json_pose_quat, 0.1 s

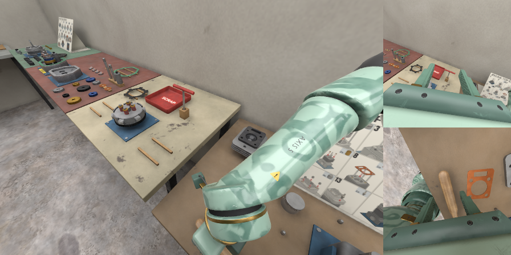R 310 -55 79, 2 1 -100, 68 -73 1, 60. L 497 239 536, 88 -40 -26, -41 -91 0, 60. Base. Head 0 41. Camera 232 0 495, 74 0 -67, 0 -100 0
{"right": {"position": [0.310, -0.055, 0.079], "rotation": [0.001, -0.930, -0.368, -0.012], "gripper": 0.060}, "left": {"position": [0.497, 0.239, 0.536], "rotation": [0.129, 0.776, -0.166, 0.595], "gripper": 0.060}, "base": [0.000, 0.000, 0.000], "head": [0.001, 0.722]}

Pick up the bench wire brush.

{"right": {"position": [0.308, -0.061, 0.067], "rotation": [0.001, -0.926, -0.376, -0.012]}, "left": {"position": [0.497, 0.238, 0.536]}}
